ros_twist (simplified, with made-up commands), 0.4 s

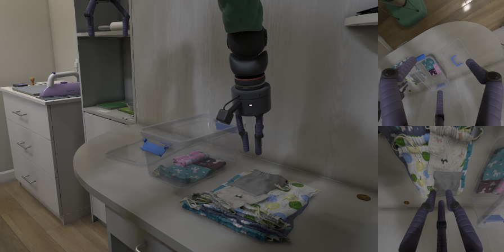R 709 -131 132, 22 1 -98, -51 85 -10, 24. L 567 261 380, 0 0 -100, 0 100 0, 102. Camera 115 -505 360, 69 68 -25, 70 -71 0

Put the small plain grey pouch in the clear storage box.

right_twist: {linear: {x: 0.045, y: 0.034, z: -0.047}, angular: {x: -0.02, y: -0.03, z: 0.10}}
right_gripper: {position: 0.024}
left_twist: {linear: {x: 0.000, y: 0.001, z: 0.000}, angular: {x: 0.00, y: 0.00, z: 0.00}}
left_gripper: {position: 0.102}
